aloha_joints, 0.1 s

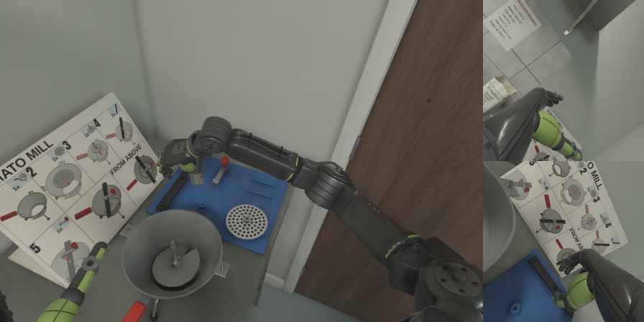R joints 72 38 -50 75 51 -75 -3, 660 -287 121, 13 -26 -96, 91 41 1, 42, tips 15 18 124, 24 75 126, 6 76 125, -10 40 66, -21 39 59. L joints 58 30 -30 135 9 -78 132, 497 97 413, 64 -76 12, -75 -65 -10, 96, tips 15 12 123, 21 -106 124, 4 -106 125, -13 -107 122, -28 -104 102. Torso joints 429. Camera 239 135 727, 35 -64 -68, -84 -54 7
[1.013, 0.521, -0.522, 2.358, 0.160, -1.356, 2.295, 1.00, 0.015, 0.012, 0.123, 0.021, -0.106, 0.124, 0.004, -0.106, 0.125, -0.013, -0.107, 0.122, -0.028, -0.104, 0.102, 1.250, 0.658, -0.872, 1.309, 0.886, -1.304, -0.055, 0.44, 0.015, 0.018, 0.124, 0.024, 0.075, 0.126, 0.006, 0.076, 0.125, -0.010, 0.040, 0.066, -0.021, 0.039, 0.059, 0.429]

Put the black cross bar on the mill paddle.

[1.013, 0.522, -0.522, 2.358, 0.160, -1.356, 2.295, 1.00, 0.015, 0.012, 0.123, 0.021, -0.106, 0.124, 0.004, -0.106, 0.125, -0.013, -0.107, 0.122, -0.028, -0.104, 0.102, 1.267, 0.606, -0.882, 1.112, 0.809, -1.234, -0.037, 0.45, 0.015, 0.017, 0.124, 0.024, 0.076, 0.126, 0.007, 0.076, 0.125, -0.010, 0.041, 0.066, -0.021, 0.039, 0.059, 0.429]
